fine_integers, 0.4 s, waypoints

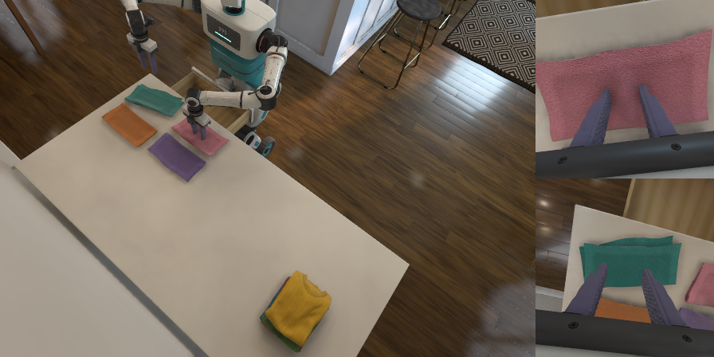R 454 -189 983, 1 0 -100, -9 100 0, 53. L 501 152 819, 1 0 -100, 0 100 0, 43. Base. Camera 1099 901 2128, -42 -23 -88, -62 78 9
45436,-18888,98267,-1489,31330,-73,5275,50101,15235,81914,14,31326,-15,4286,0,0,0

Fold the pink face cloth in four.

45477,-18903,98229,-1396,31398,-64,5275,50075,15280,81614,161,31459,-27,3136,-79,1,0
